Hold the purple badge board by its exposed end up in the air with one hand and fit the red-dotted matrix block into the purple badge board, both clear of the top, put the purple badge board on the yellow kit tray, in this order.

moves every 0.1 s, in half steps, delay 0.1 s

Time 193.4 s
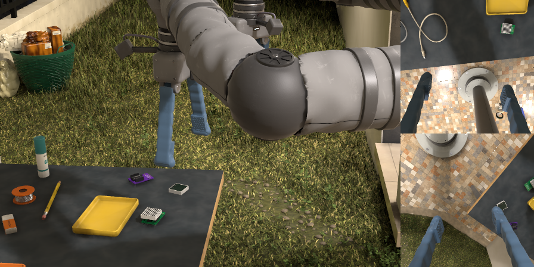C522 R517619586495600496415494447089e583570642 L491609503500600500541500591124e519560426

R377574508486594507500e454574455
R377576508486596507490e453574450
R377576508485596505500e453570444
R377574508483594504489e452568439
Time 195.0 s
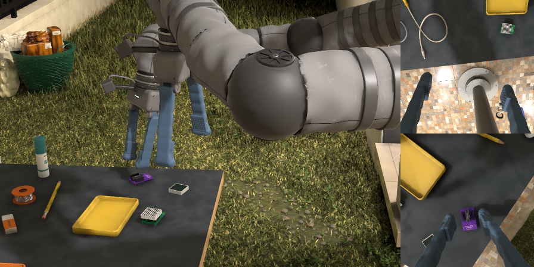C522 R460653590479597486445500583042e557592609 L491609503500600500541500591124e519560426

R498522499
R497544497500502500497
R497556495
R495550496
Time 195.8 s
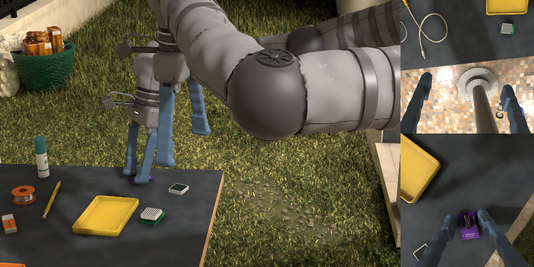C522 R459663589479597486445500584039e557595605 L491609503500600500541500591124e519560426

hold
hold
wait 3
R500484500 L499502504500502500500
R500470500500506500500 L498506509502504501496
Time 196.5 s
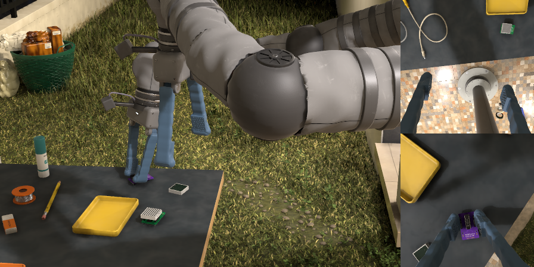C522 R459663589479597486445500584026e557595605 L491609503500600500541500591124e519560426

R503462503498528493500e497474513 L495510515503508500500
R510466503496556486500e491468508 L494514519504510501493
R512476505496576480500e486464501 L495516522504512501500
R515484505497586479500e484468494 L495518522504514501496
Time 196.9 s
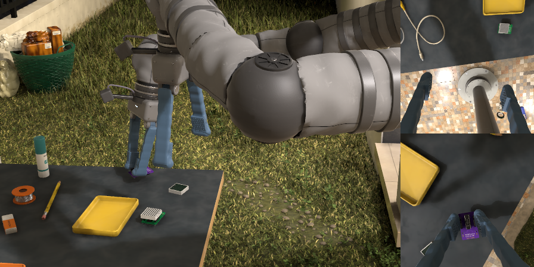C522 R460657589480597488461503592026e556591607 L490610505500600502545499589117e519563427

R515490505498590480500e484470491 L495516522504514501500
R515494505500592482500e485474487 L492516522504514501497
R515496505501592483500e486478486 L493516523504514501500
R515498505503592484500e485478484 L495516525504512501497
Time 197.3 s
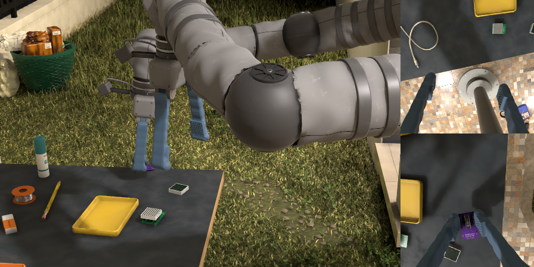C522 R462656590487599496510506599026e553587605 L490613508500600504551497586111e519566430

R515498505505592488500e486480483 L493516523504512501500
R515498505506594490500e485478484 L495516522504512501497
R515500505508594491500e484482481 L493516523504514501500
R516500503509594492500e484482479 L495516525504514501497
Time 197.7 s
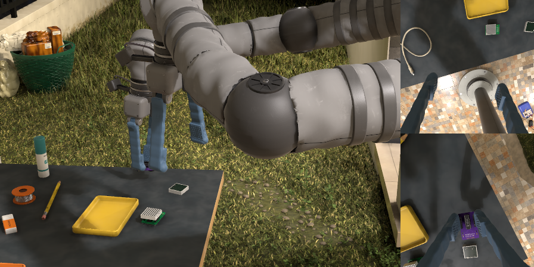C522 R465656591493600503558501581026e551583603 L488616512500600506557495582105e519570433

R516500503511592493500e485486477 L493516523504514501500
R516500506512592495500e484482476 L495516522506512502500
R515500505513592498500 L495516522506512502500
R515502505516592500500 L495518522505512504495
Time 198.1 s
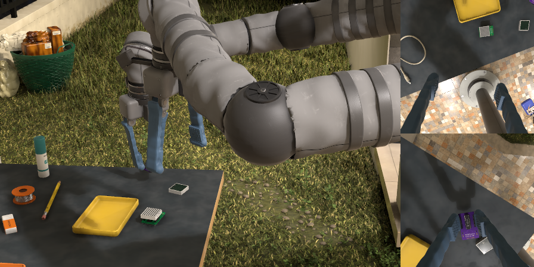C522 R467656592500599511591496542026e549581599 L488618516500600509563493577102e519574435

R515502505517592501500e485488471 L493516523503514503500
R515504505519592503500e485486469 L493516523503514503497
R515508505520592504500 L493516523504514501500
R515514505520588507500 L493516523506512502497
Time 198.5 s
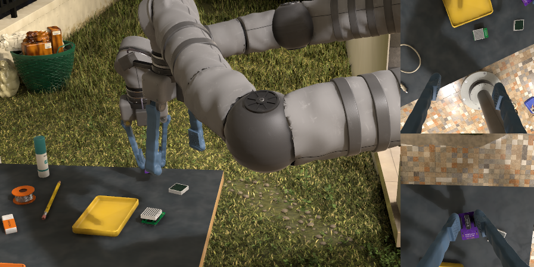C522 R470656593506598518600495492026e546579594 L487621519499599511569493572094e519577438

R510524503516566506500 L493516523506512502500
R506532502510538503500 L495518522505512504497
R502532501504516501500 L493516523503514503500
R500526500 L495516525503514503497
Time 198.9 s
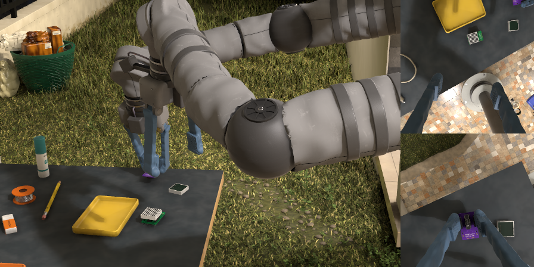C522 R471660593511597523591500458026e545581588 L485624523499599513574492567088e519580441

R500516500 L493516523504514501500
R500508500500502500516 L495518522506512502500
L495516522505512504500
R500498500 L493516523505512504495
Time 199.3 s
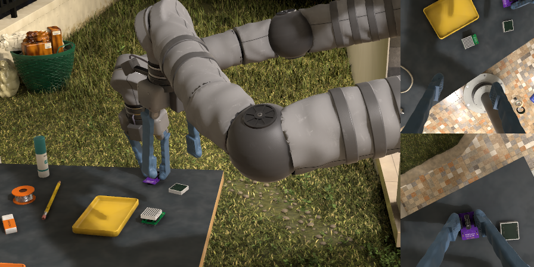C522 R471663593512597523590500457026e545583587 L484626527499599516579491561085e520583444

R500480500 L493516523505512504500
R500462500499496502500 L493516523505514504497
R500460500493484502500 L496516523505514504500
R502474501486470501500 L495516525505514504497
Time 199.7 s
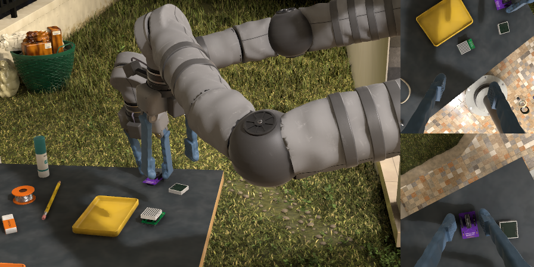C522 R471659593511597523590500457042e546580590 L483629530499598518583491555078e521586447

R502490501477450499500 L493516523503512503500
R500494500469432500500 L492516522505512504497
R502496501466420503500 L493516523505512504500
R500496503465416507500 L495516522505512504497e507522519
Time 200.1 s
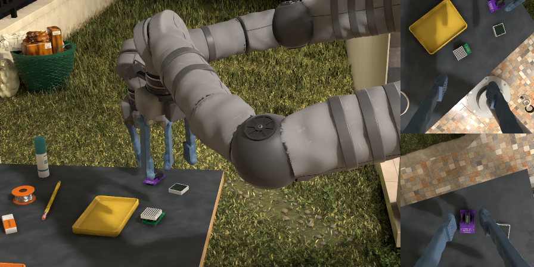C522 R471657593506599514599496484042e549580601 L482631534498598520587491548072e521588450

R502496501466414513500 L495516522505514504500
R502494501467414517500 L495516522505514504500
R502494501469414521500 L493516523505514504500
R499494502472416524500 L493518523503512503495
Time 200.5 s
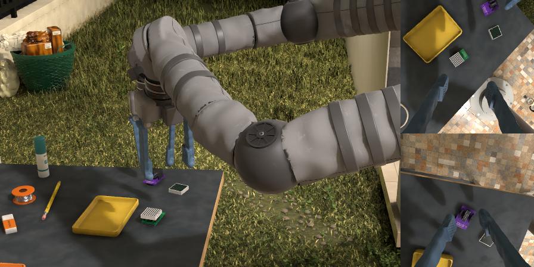C522 R471656593497600496595504532042e556581612 L482634538498597523591492541069e523591453

R499494502474416528500 L495516525505512504500
R499494502476416532500 L495516525505512504497
R500492503477416536500 L495516522505512504500
R502494501480418538500 L495516522505512504497
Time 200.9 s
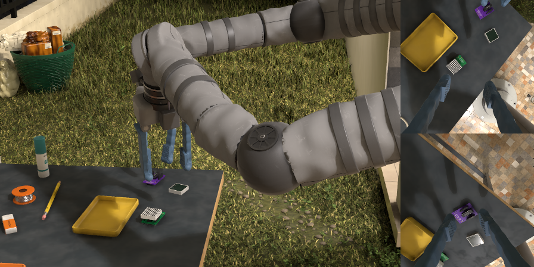C522 R471655593489597478568523569042e562584619 L481636542498597525594493535061e523593456

R502494501481420541500 L493516523505512504500
R502494501482420545500 L495516525505512504497
R500492503484422550500 L493516523505512504500
R500492503486424554500 L493516523503512505497
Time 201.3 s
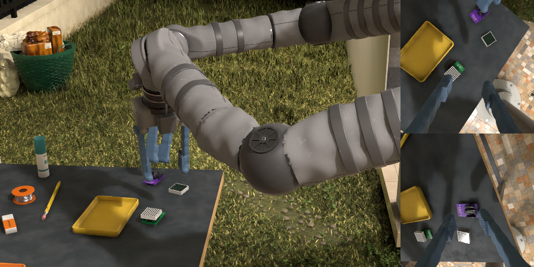C522 R472654594481590461525542587042e567587625 L480639545498596527596494528055e524594459

R500492503489426556500 L493516523503514505500
R500492503489430559500 L493516523503514505500
R500492503491432563500 L495516522505512504500
R502492501491434566500 L495516522505512504495
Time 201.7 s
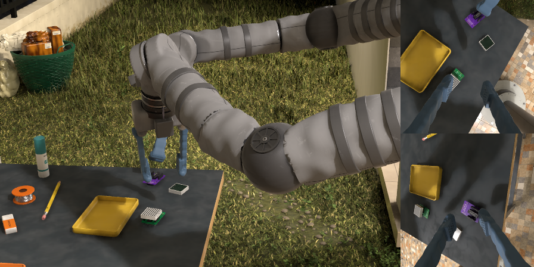C522 R472653594474580446475548584042e572591627 L479642549498596529598496521052e525595462

R502492504494436569500 L495516522505512504500
R502492504494440571500 L493516523503512505497
R500492503497442574500 L493516523505512507500
R502492504497446574500 L493516523505512507500
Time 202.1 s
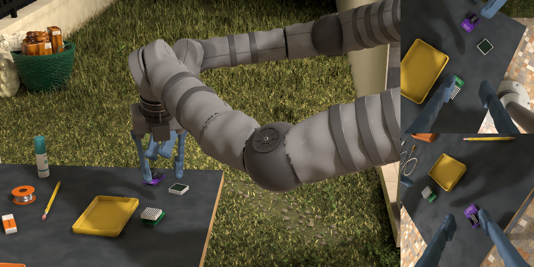C522 R472652594468567433432533566042e575596628 L477644552498595532599497514044e526596465

R500492503500456568500 L496514520505510504500
R502496501499466557500 L495512515503508503500
R502496501500478537500
hold
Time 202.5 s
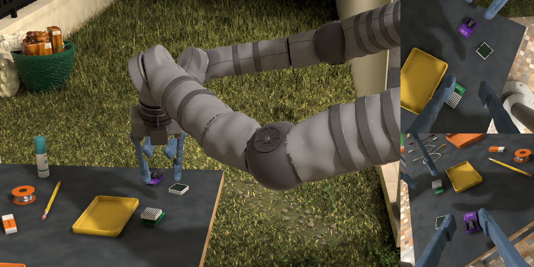C522 R472651595463554424411505546042e576599627 L477646555498594534600499508044e527597467

hold
L499500502
hold
hold
hold
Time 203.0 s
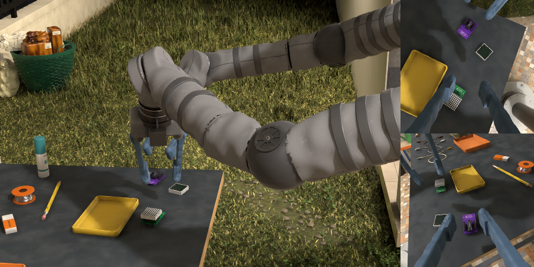C522 R472650595463552423410500543042e576600626 L477647556498594534600500508044e527597467

R496526492
R493548486500500500496
R491564482
R493558486
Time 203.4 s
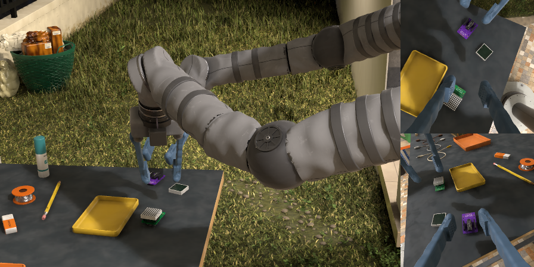C522 R471656593463552423410500543042e574601623 L477647556498594534600500508044e527597467

R496542492
R498522496
hold
R500502500500500500462
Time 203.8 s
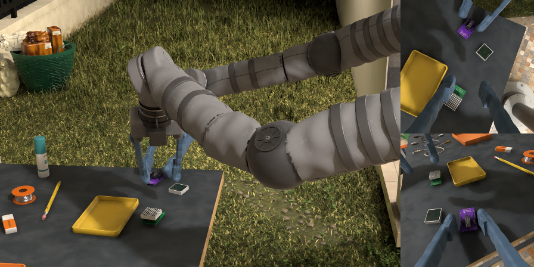C522 R471661592463551423410500543038e572603620 L477647556498594534600500508044e527597467

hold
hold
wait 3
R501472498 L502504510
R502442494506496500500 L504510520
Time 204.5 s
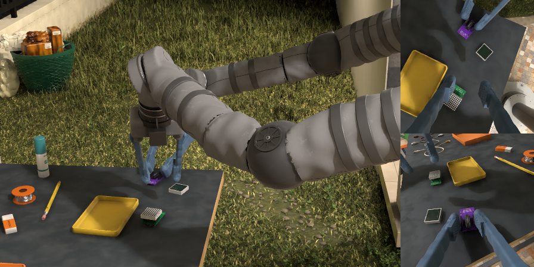C522 R471661592463551423410500543026e572603620 L477647556498594534600500508044e527597467

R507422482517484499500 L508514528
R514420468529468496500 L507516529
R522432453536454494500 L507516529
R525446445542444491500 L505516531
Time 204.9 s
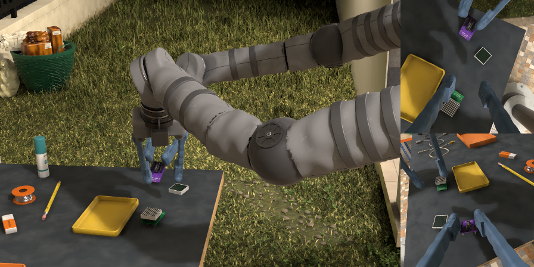C522 R472650589471559425406497534024e571595625 L477649560498594534600499508044e529597472

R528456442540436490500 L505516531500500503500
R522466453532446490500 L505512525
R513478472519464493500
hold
